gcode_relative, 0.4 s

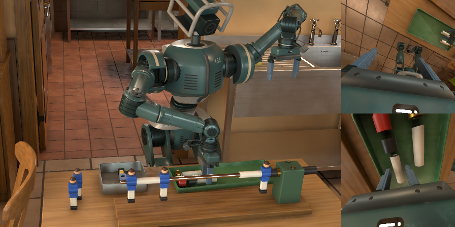R 440 -130 26, 0 0 -100, -99 15 0, 38. L 345 234 372, 0 0 -100, 0 -100 0, 110. Base. Camera 1870 -972 984, -83 39 -39, 41 91 5

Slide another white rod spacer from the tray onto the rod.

T1 G91 G1 X-0.3 Y0.1 Z-3.6 A0.0 B0.0 C0.0 S0.4
